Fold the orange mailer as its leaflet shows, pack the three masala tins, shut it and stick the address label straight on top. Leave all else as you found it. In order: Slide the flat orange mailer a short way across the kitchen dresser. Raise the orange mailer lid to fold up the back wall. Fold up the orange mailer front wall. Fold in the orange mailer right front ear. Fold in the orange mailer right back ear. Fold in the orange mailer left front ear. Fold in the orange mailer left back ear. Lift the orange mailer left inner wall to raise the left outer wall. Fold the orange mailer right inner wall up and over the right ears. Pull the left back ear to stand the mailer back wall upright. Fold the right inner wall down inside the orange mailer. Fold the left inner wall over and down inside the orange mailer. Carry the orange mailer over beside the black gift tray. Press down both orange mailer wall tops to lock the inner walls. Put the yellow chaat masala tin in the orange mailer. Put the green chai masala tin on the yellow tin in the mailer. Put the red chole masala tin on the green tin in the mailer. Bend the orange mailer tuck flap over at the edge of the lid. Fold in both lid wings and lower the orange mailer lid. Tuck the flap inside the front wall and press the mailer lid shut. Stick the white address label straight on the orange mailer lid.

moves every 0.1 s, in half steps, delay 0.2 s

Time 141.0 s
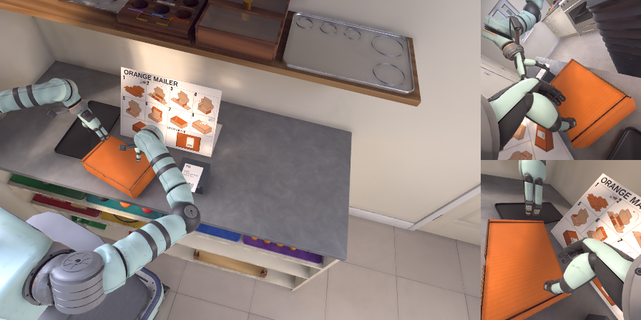C558 R421740404476595479473514595047t512511605i518572605m503569605e476704327 L380737421501600500412501547036t513485604i518437605m504436605e298691399

R515478472506440483500t500503500i500495500m500495500
R515478474506440483500t500502500i500495500m500497500
R515480474506442483500t501502500
R515482474506442483500t501509498i500494499m500496499 L499496498500502500500
R517484474507442480500t500502500i500498500m500499500
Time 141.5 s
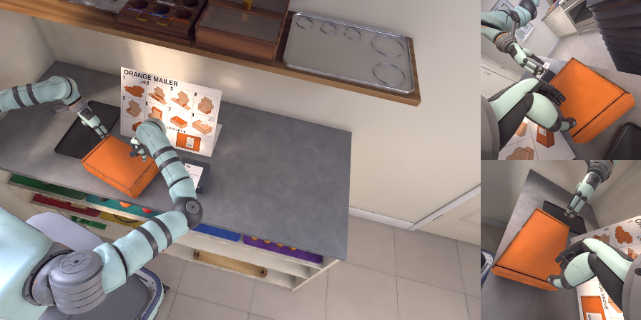C558 R426734397505598480428517567025t512521605i518559605m503558605e477698329 L380737422500600500412500547036t513485604i518437605m504436605e298690399

R520488470509444479500t500499500 L500498496
R526492468511444478500e507496495 L500498496
R529498466512446476500e510502487
R531504464513446473500t500499500
R536510462514448471500
